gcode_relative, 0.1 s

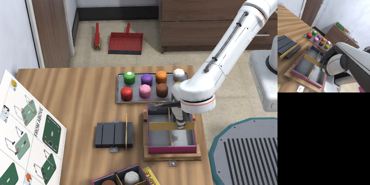R 502 350 93, -1 -9 -100, 0 -100 9, 0, tips 22 58 176, 34 75 178, 9 75 177, -14 61 79, -31 59 72. Camera 620 1340 1051, 1 -76 -64, -100 1 -2

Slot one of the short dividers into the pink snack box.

G91 G1 X0.1 Y0.4 Z-3.8 A0.3 B-0.4 C0.0 S0.6
